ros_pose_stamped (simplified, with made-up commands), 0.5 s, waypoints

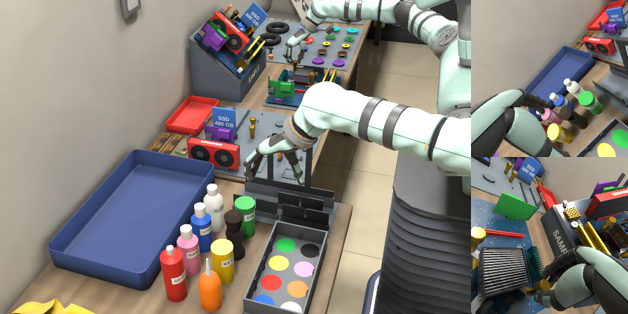R 603 -464 64, -1 0 -100, 81 59 -1, 13, tips 12 26 105, 20 51 105, 5 51 105. L 424 406 235, -6 0 -100, -100 -1 6, 81, tips 13 10 103, 18 -89 104, 3 -90 105. Base. Camera 215 1151 841, 30 -76 -58, -94 -34 -4
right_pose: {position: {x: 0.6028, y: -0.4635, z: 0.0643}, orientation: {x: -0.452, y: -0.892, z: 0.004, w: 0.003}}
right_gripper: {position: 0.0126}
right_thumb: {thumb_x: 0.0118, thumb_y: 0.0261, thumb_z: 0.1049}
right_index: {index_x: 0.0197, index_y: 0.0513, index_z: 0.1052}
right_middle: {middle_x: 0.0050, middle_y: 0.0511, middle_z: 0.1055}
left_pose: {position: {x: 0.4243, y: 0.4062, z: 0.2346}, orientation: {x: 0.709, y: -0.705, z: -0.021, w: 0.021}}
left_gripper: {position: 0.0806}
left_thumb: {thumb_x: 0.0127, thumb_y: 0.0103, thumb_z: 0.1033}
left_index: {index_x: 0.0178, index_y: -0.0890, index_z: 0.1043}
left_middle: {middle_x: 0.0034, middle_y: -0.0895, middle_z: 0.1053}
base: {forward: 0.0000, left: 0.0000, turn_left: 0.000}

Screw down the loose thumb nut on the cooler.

right_pose: {position: {x: 0.6046, y: -0.4618, z: 0.0635}, orientation: {x: -0.841, y: -0.541, z: 0.004, w: 0.001}}
right_gripper: {position: 0.0000}
right_thumb: {thumb_x: 0.0169, thumb_y: 0.0446, thumb_z: 0.0989}
right_index: {index_x: 0.0189, index_y: 0.0437, index_z: 0.1029}
right_middle: {middle_x: 0.0051, middle_y: 0.0427, middle_z: 0.1015}
left_pose: {position: {x: 0.4248, y: 0.4070, z: 0.2335}, orientation: {x: 0.709, y: -0.705, z: -0.015, w: 0.018}}
